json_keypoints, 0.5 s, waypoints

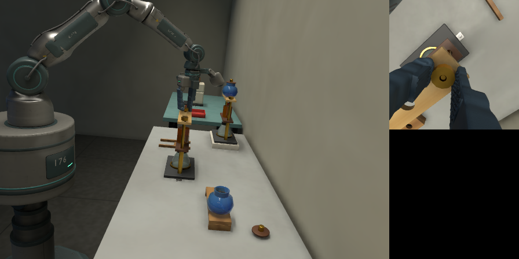R 506 416 261, -1 0 -100, 64 76 -1, 27. Base. Camera 886 -836 557, -25 92 -29, 95 29 10
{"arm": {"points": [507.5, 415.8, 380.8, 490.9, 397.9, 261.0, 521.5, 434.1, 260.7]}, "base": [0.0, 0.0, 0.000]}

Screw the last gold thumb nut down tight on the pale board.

{"arm": {"points": [509.7, 400.1, 380.1, 492.2, 406.0, 260.1, 526.5, 394.2, 260.1]}, "base": [0.1, -0.1, 0.000]}
